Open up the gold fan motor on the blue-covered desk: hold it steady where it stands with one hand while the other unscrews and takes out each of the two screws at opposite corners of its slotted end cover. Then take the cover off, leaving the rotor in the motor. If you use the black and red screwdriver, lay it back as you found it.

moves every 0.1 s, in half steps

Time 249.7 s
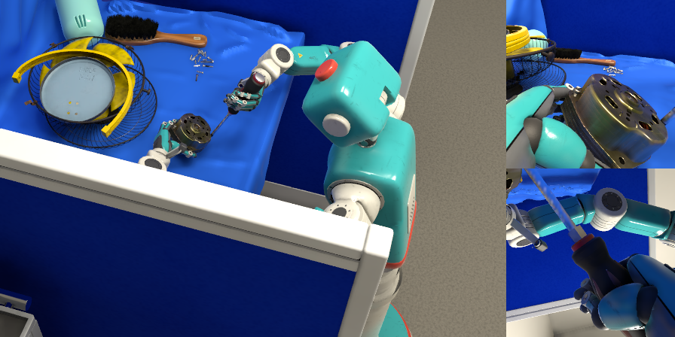C554 R500819529418466454537531412000t509534577i514530579m503525576r492531578l481530570e569841577 L478850528569554549550514414063t509512579i514425579m503424581r491426578l481433569e507839468

R513508482547412504500
R515510483550406506500
R518512487548408506500
R516510489543418505500
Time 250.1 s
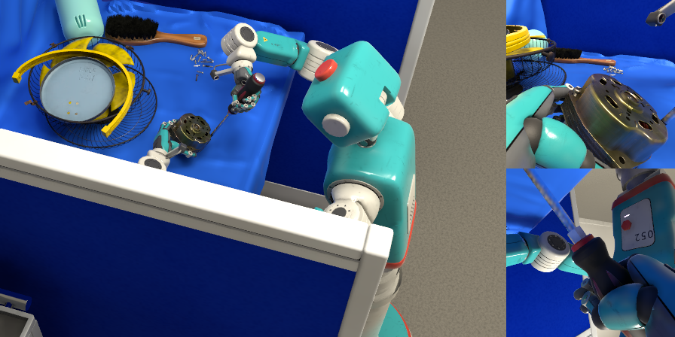C554 R504821525459485410573553457000t509534577i514530579m503525576r492531578l481530570e549835571 L478850528569554549550514414063t509512579i514425579m503424581r491426578l481433569e507839468

R511506492527448504500
R507502495510480500500
R506496497
R506492499496506501500
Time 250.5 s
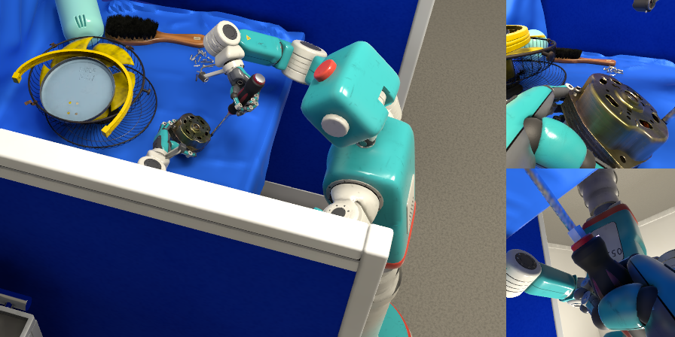C554 R507822524488500401581558490000t509534577i514530579m503525576r492531578l482530570e542832568 L478850528569554549550514414063t510512579i514425579m503424581r491427578l481433569e507839468

R498488500478540500500
R490486504459576497500
R486488511448594495500
R484490515444600495500e613528534
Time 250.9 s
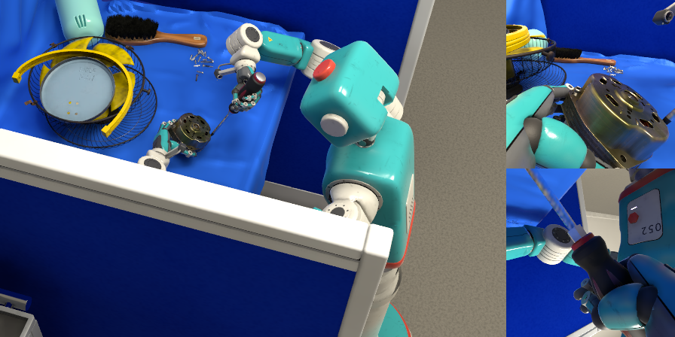C554 R503819526445478420566548442000t509534577i514530579m503525576r492531578l482530570e557838575 L478850528569554549550514414063t511512579i514425579m503425581r491427579l481433569e507840468

R487492518446602495500e607516522
R491496520451594496500e585508510
R498498513467558497500i499485489l500498500
R501498506488522500500
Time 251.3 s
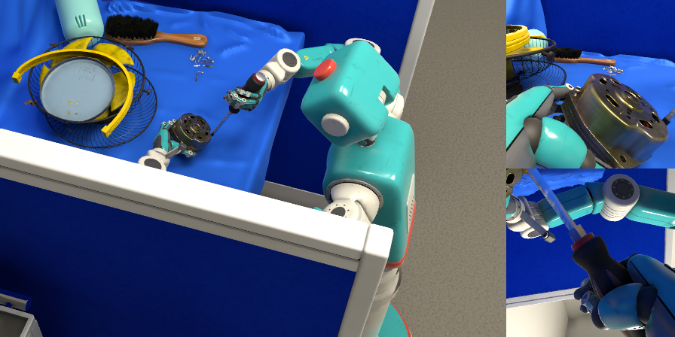C554 R500818531410462476517519403000t509534577i514530579m503525576r492531578l482531571e575839578 L478850528569554549550514414063t510512579i514425579m503425581r491427578l481433569e507839468

hold
hold
hold
R501500496
R499504496502500498500 Lt498496501
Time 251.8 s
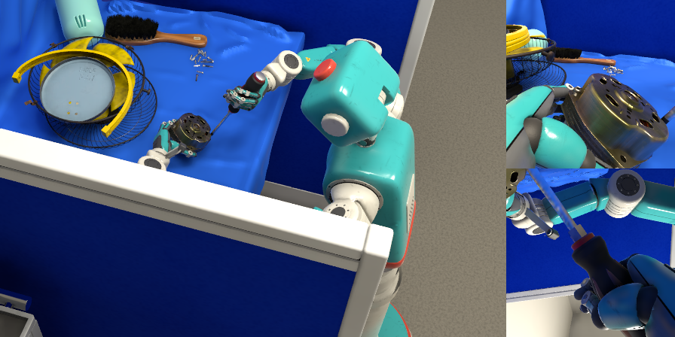C554 R500818531410462478515519403000t509534577i514530579m503525576r492531578l481531571e575840578 L478850528569554549550514414063t510512579i514425579m503425581r491427579l481433569e507839468

R500506498
R500506498502498500500
R501504494508484501500
R502504489518468501500i499486490l502497499
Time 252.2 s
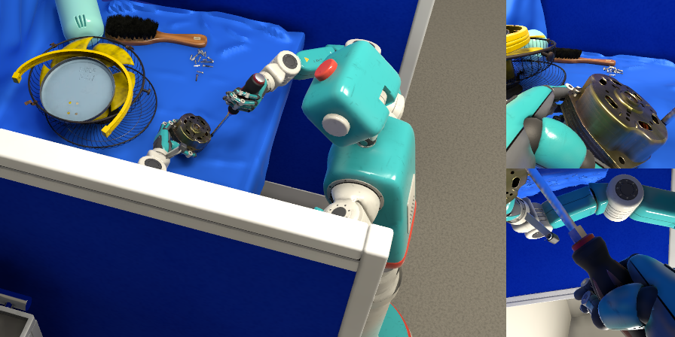C554 R500819531410463476517520404000t509534577i514530579m503525576r492531578l481531571e574840578 L478850528569554549550514414063t509512579i514425579m503424581r491426578l481433569e507839468

R504504485529444503500
R507506483539424505500
R513508482548412506500 Lt501497501
R517510481552406505500
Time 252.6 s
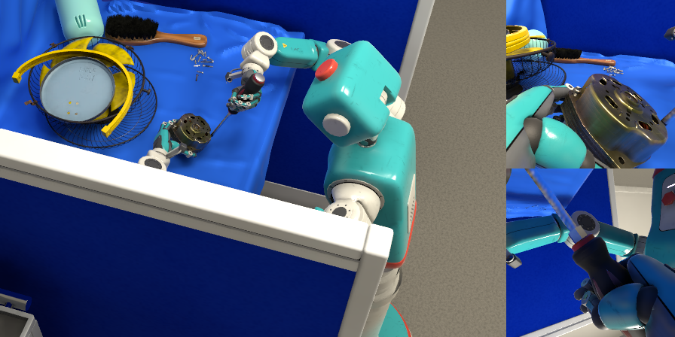C554 R502820526437475426560545434000t509534577i514530579m503525576r492531578l480531571e560838575 L478850528569554549550514414063t509512579i514425579m503424581r491426578l481433569e507839468

R518512485549408504500
R516510489543418505500
R513506494527448504500i499486491l504498499
R508502497
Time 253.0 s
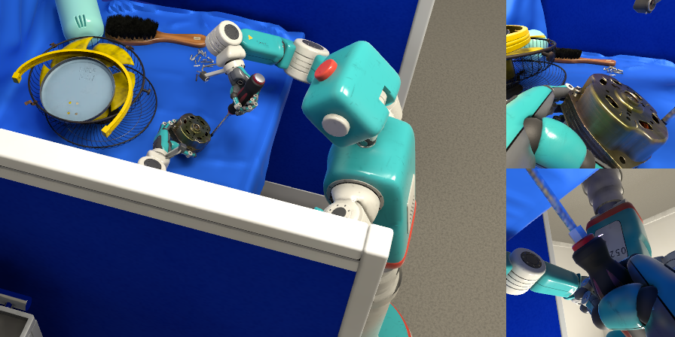C554 R506822524486500401580559489000t509534577i514530579m503525576r492531578l480531571e543831568 L478850528569554549550514414063t509512579i514425579m503424581r491426578l481433569e507839468

R506496497
R506492499496506499500
R498488500477540498500l503497498
R489486504459576497500
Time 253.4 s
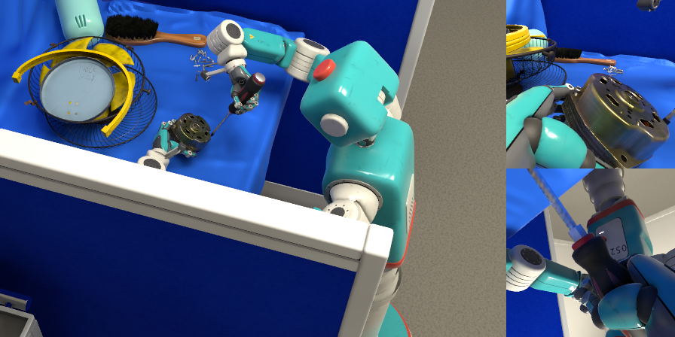C554 R506821524476494403579557477000t509535577i514530579m503525576r492531578l482530571e546833570 L478850528569554549550514414063t511512579i514425579m503425581r491427579l481433569e507839468

R486488511448596495500
R486490515446600495500
R489492518446600495500
R491494520451594496500
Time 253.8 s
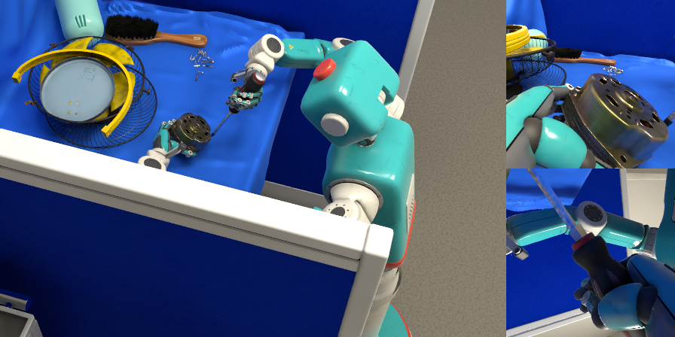C554 R501818528420467450540532414000t509535577i514530579m503525576r492531578l482529570e569839577 L478850528569554549550514414063t510512579i514425579m503425581r491427579l481433569e507839468

R496496513467560497500
Rl501499500
R502500500498504500500
hold
